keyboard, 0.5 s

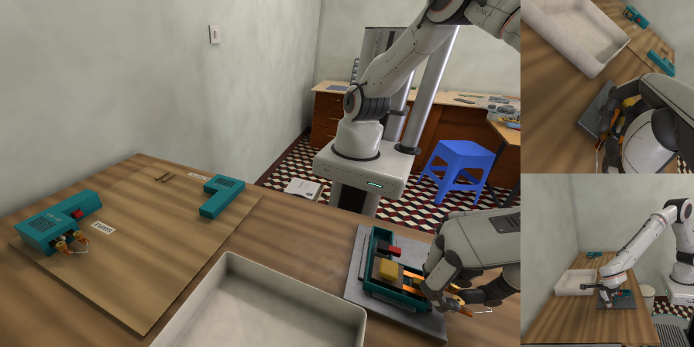R 320 389 237, 0 100 0, -95 0 32, 0, tips 14 54 155, 35 77 156, 9 63 98, -14 59 88, -31 57 79. Base. Camera 433, 0 51 86, 100 0 0

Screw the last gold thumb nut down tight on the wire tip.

> thumb 7 -1 -1 index -4 2 0
